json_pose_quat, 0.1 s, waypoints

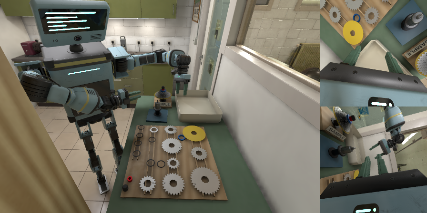R 299 244 236, -1 100 0, -1 0 100, 20. L 393 510 215, 27 -21 -94, -96 5 -29, 70. Base. Camera 1051 -97 688, -69 46 -55, 55 84 1
{"right": {"position": [0.299, 0.244, 0.236], "rotation": [0.001, 0.007, -0.707, -0.708], "gripper": 0.020}, "left": {"position": [0.393, 0.510, 0.215], "rotation": [0.030, -0.666, 0.725, -0.172], "gripper": 0.070}, "base": [0.000, 0.000, 0.000]}

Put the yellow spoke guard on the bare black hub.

{"right": {"position": [0.300, 0.243, 0.235], "rotation": [0.002, 0.007, -0.711, -0.703]}, "left": {"position": [0.474, 0.461, 0.195], "rotation": [0.009, -0.693, 0.717, -0.071], "gripper": 0.069}, "base": [0.000, -0.001, -0.001]}
